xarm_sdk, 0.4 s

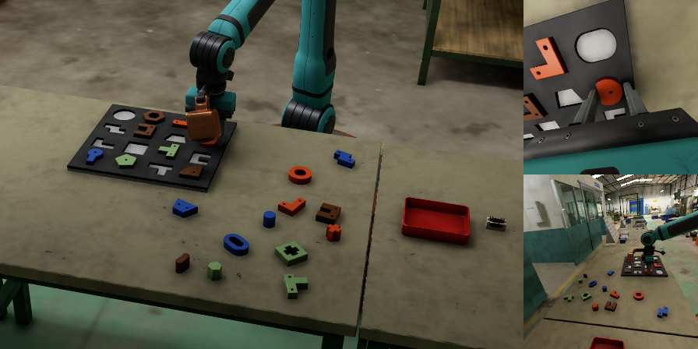R 559 -248 29, 0 0 -100, 12 99 0, 45. Camera 2238 -70 1040, -84 -2 -55, -7 100 6
arm.set_servo_cartesian([558.7, -247.5, 29.2, -180.0, -0.2, 172.9])
arm.set_gripper_position(351)

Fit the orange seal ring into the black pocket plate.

arm.set_servo_cartesian([579.9, -198.2, 63.5, -180.0, -0.3, 169.5])
arm.set_gripper_position(421)
